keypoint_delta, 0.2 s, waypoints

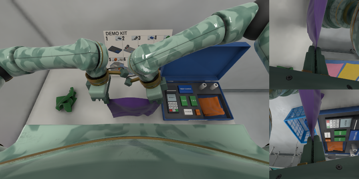R 103 415 159, 38 90 -21, 0 23 97, 2. L -117 414 160, 0 97 -23, 1 -23 -97, 2. Base. Head 0 63. Camera 670, 0 89 45, 100 0 0

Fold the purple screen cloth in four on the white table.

R500500500500500496500502505 L500502500500500503500498495 B500500500
